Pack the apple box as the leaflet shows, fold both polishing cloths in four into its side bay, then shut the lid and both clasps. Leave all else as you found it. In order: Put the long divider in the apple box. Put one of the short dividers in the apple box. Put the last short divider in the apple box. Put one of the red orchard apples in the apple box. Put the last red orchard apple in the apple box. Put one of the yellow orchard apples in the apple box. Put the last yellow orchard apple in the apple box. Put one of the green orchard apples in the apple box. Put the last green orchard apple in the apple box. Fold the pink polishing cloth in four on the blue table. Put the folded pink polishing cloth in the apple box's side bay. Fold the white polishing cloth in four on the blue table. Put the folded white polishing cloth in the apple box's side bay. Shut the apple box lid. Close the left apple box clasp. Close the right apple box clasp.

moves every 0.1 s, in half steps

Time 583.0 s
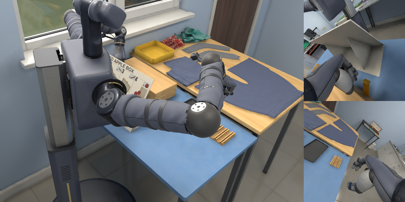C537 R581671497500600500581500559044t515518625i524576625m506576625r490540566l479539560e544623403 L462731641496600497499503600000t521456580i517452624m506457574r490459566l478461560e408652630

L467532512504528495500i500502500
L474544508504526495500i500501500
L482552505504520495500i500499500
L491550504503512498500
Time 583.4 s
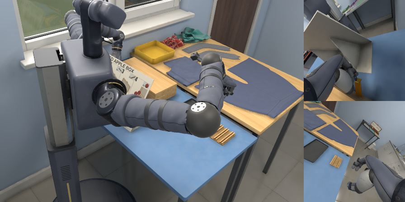C537 R581671498500600500581500559044t515518625i524576625m506576625r490540566l479539560e544623403 L457741643500600500517500599000t521456580i518454624m506457574r490459566l478461560e409653630

L497544502
L500542500i500498501
L502534499i500498501
L500518500
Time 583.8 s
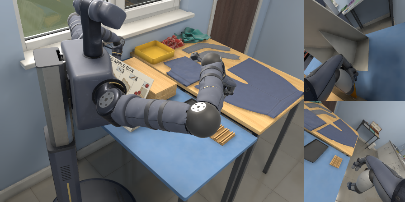C537 R581671498500600500581500559044t515518625i524576625m506576625r490540566l479539560e544623403 L456749643500600500517500598000t521456580i518453624m506457574r490459566l478461560e412656632

hold
hold
hold
L503500501
L508502502
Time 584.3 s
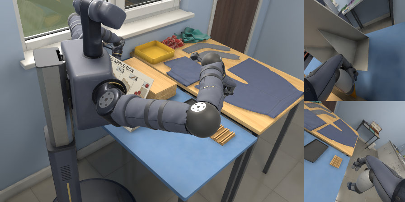C537 R581670497500600500581500559044t515518625i524576625m506576625r490540566l479539560e544623403 L457749643500600500517500598000t522456580i518453624m506457574r490459566l478461560e413656632

L513502501
L514498503t499500500
L515496505
L499504498t498500500
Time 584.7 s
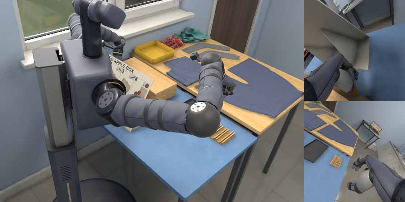C537 R580670498500600500581500559044t515518625i524576625m506576625r490540566l479539560e544623404 L458748644500600500517500599000t522455580i518452625m506457574r490459566l478461560e413657632

hold
Lt498501501
L504500499
hold
